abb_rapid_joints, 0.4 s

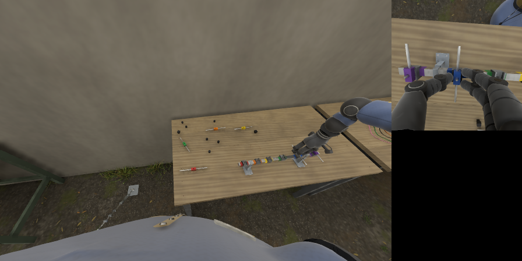R joints 93 72 -112 104 -71 -4 14, 637 -571 123, 1 1 -100, -29 96 0, 17, tips 0 -20 177, 15 20 178, -15 20 178. Torso joints 863. Base. Camera 132 2 834, 63 10 -77, 16 -99 -1
MoveAbsJ [92.7,72.1,-111.6,104.4,-70.9,-4.1,14.5], vmax, fine, tool0;
g_MoveTo 16.9;
Set_thumb [0.0,-19.8,176.5];
Set_index [15.2,19.7,177.6];
Set_middle [-15.2,19.5,177.8];
Set_torso [862.8];
Set_base [0.0,0.0,0.0];

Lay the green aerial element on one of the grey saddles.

MoveAbsJ [93.7,72.4,-110.8,105.2,-72.6,-3.6,15.1], vmax, fine, tool0;
g_MoveTo 25.7;
Set_thumb [0.0,-25.3,176.5];
Set_index [15.2,23.3,177.6];
Set_middle [-15.2,23.4,177.8];
